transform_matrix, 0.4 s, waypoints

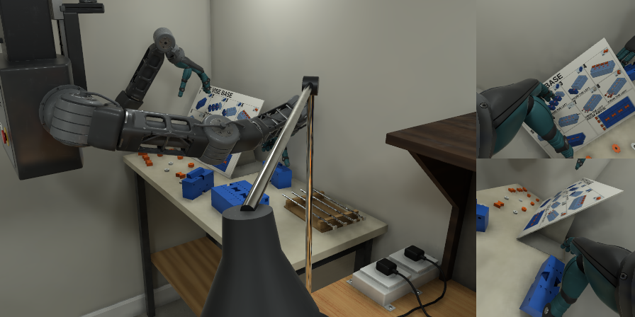R 697 -127 84, 0 1 -100, 18 98 1, 96, tips 15 -34 109, 21 127 109, 4 128 110, -12 129 107. L 580 224 271, 0 0 -100, -100 0 0, 96, tips 15 12 123, 21 -106 124, 4 -106 125, -13 -107 122. Base. Camera -179 -1207 595, 52 78 -34, 83 -56 0
right matrix: -0.984 0.180 0.004 0.697 0.180 0.984 0.008 -0.127 -0.002 0.008 -1.000 0.084; gripper: 0.096; thumb: 0.015 -0.034 0.109; index: 0.021 0.127 0.109; middle: 0.004 0.128 0.110; ring: -0.012 0.129 0.107
left matrix: 0.000 -1.000 0.000 0.580 -1.000 0.000 0.000 0.224 0.000 0.000 -1.000 0.271; gripper: 0.096; thumb: 0.015 0.012 0.123; index: 0.021 -0.106 0.124; middle: 0.004 -0.106 0.125; ring: -0.013 -0.107 0.122
base: 0.000 0.000 0.000

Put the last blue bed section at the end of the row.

right matrix: -0.984 0.180 0.001 0.697 0.180 0.984 0.003 -0.125 0.000 0.003 -1.000 0.052; thumb: 0.015 -0.033 0.109
left matrix: 0.000 -1.000 0.000 0.580 -1.000 0.000 0.000 0.224 0.000 0.000 -1.000 0.270
